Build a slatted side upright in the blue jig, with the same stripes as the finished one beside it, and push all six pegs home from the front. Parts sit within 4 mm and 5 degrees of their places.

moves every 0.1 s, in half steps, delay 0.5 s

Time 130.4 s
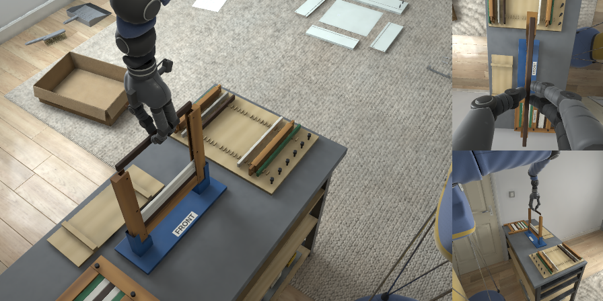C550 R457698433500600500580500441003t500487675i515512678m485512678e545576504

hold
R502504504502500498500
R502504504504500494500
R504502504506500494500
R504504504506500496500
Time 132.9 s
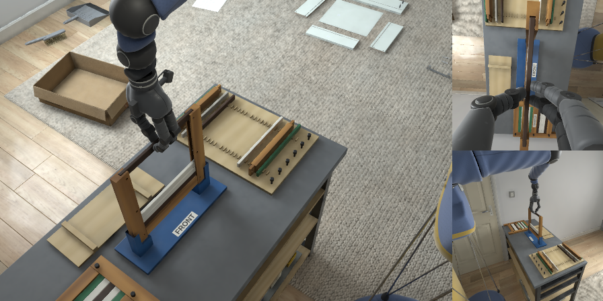C550 R457706433501600500580499440003t500487675i515512678m485512678e543581503

R504522502
R502544504e453530422
R502568504
R502584504
R504596502
R504602502
R504598502e453570416
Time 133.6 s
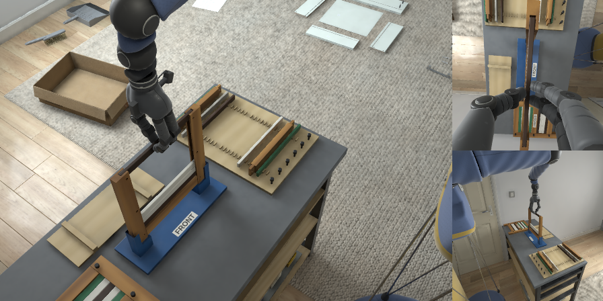C550 R457708433501600500580499440003t500487675i515512678m485512678e543583502

R504590502
R504570502
R504554504
R504534504
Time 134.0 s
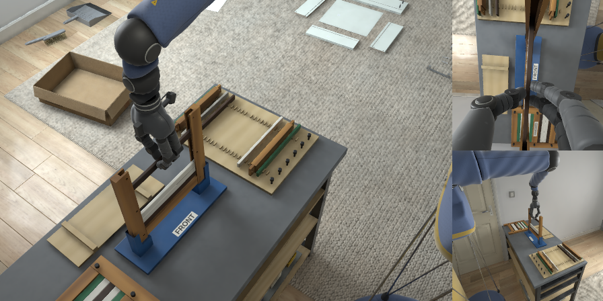C550 R457725433502600500580499440003t500487675i515512678m485512678e540594500

R504522504t500515493i500485493m500486493
R502512504t500505498i500495498m500495498
R504508502t500499500i500501500m500501500
Rt500498500i500502500m500502500
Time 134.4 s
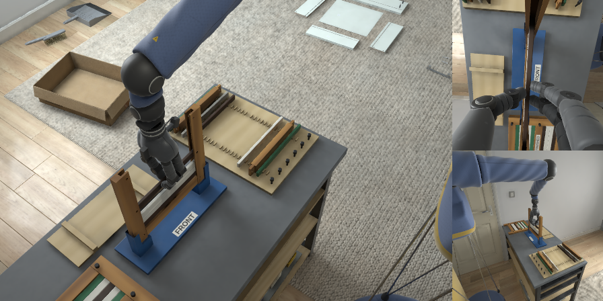C550 R457745433502600500580499440003t500487675i515512678m485512678e538606496

Rt500497500i500503500m500503500
Rt500496500i500504500m500504500
Rt500494500i500506500m500505500
Rt500497501i500504500
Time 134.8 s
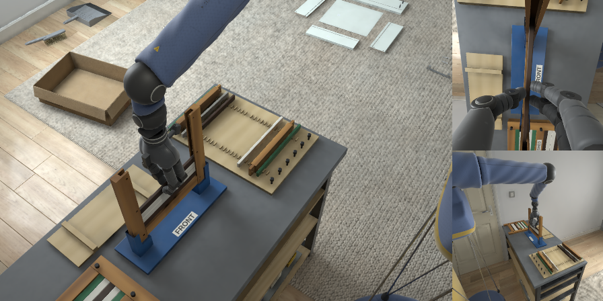C550 R457750433501600500580499440004t500487676i515512678m485513678e538609496

Rt500498501
hold
R504500504
hold
